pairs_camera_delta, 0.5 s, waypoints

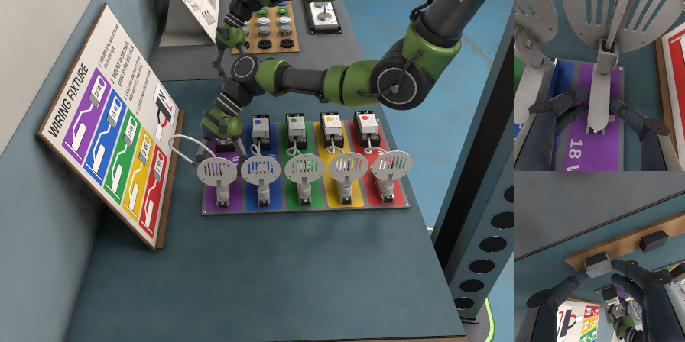R -68 -276 1355, 8 99 9, 96 -5 -28, 31, tips 0 -24 146, 12 24 147, -12 24 147. L -77 11 1042, 1 99 14, -100 2 -3, 25, tips 0 21 145, 12 -21 146, -12 -22 146. Base. Camera 764, -3 -73 -69

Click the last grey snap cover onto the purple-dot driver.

R: position x=-2 y=-10 z=-11 grip=-31 thumb thumb_x=+0 thumb_y=+26 thumb_z=-12 index index_x=+0 index_y=-22 index_z=-8 middle middle_x=+0 middle_y=-20 middle_z=-7 | L: position x=-20 y=-47 z=-25 rotation rx=-10.2 ry=+8.6 rz=+0.5 grip=+15 thumb thumb_x=+0 thumb_y=+9 thumb_z=+0 index index_x=+0 index_y=-6 index_z=+0 middle middle_x=+0 middle_y=-6 middle_z=+0 | base forward=+0 left=+0 turn_left=+0.0
